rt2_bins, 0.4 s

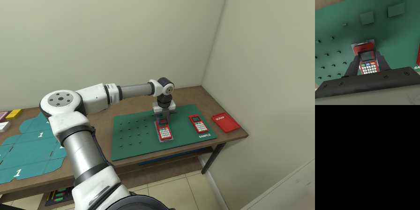R 650 -243 62, 0 0 -100, -18 -98 0, 47. Base. Camera 247 -33 569, 69 -30 -66, -40 -92 0

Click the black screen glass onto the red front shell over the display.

0 124 133 119 128 128 128 150 128 128 128
